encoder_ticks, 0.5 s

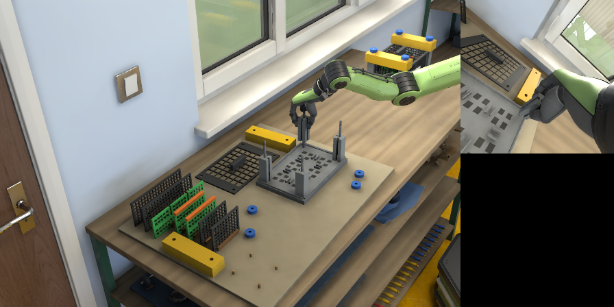R joints 48 49 65 -101 52, 503 -644 121, -4 -1 -100, 5 -100 1, 22, tips 15 27 124, 24 65 125, 6 65 126, -10 43 56. Torso joints 620. Base. Camera 1819 178 1037, -63 -55 -55, -63 78 -6
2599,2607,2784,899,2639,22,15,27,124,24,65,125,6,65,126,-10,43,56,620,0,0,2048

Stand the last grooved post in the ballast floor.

2601,2607,2783,899,2638,7,16,41,120,23,58,123,5,59,124,-10,43,56,608,0,0,2048
